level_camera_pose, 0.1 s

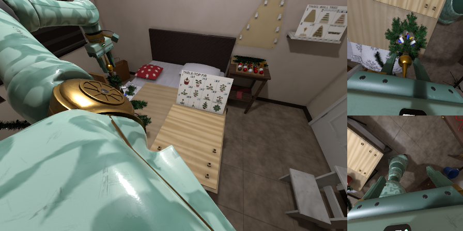R 398 169 -96, 0 100 0, 56 0 -83, 110. L -318 313 594, 2 100 3, -33 3 -94, 48. Base. Head 56 49. Camera 819, 0 75 66, 100 0 0
R599542226500600500556500417110 L420578398502600503467503406048 B500500500 E500500

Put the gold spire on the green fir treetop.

L420577398
